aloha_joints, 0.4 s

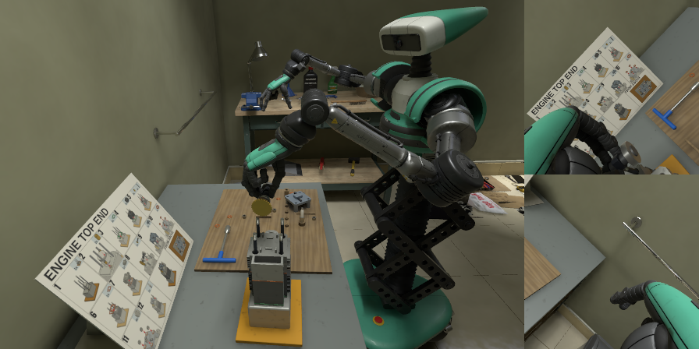R joints 92 68 -67 113 77 -78 35, 508 -245 321, 0 1 -100, 98 17 1, 96, tips 15 -13 123, 23 104 125, 6 106 125, -10 40 66, -22 39 59. L joints 57 66 -19 83 74 -87 -10, 533 475 311, -2 2 -100, -98 20 2, 9, tips 14 -35 123, 21 -60 126, 4 -59 125, -10 -43 56, -22 -42 51. Torso joints 277. Base. Camera 504 1062 646, 5 -89 -44, -100 -4 -4
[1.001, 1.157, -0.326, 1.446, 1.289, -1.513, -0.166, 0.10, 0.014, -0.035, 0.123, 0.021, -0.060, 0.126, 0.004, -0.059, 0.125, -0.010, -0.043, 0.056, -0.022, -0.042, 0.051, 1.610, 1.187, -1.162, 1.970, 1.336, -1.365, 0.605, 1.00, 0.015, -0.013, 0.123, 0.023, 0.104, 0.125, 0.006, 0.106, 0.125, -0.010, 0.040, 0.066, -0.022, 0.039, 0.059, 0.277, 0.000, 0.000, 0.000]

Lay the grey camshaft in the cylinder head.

[0.952, 1.181, -0.300, 1.336, 1.319, -1.462, -0.309, 0.00, 0.018, -0.071, 0.104, 0.020, -0.037, 0.116, 0.005, -0.043, 0.116, -0.010, -0.043, 0.056, -0.022, -0.042, 0.051, 1.609, 1.189, -1.161, 1.970, 1.337, -1.365, 0.604, 1.00, 0.015, -0.012, 0.123, 0.023, 0.106, 0.125, 0.006, 0.106, 0.125, -0.010, 0.040, 0.066, -0.021, 0.039, 0.059, 0.277, 0.000, 0.000, 0.000]
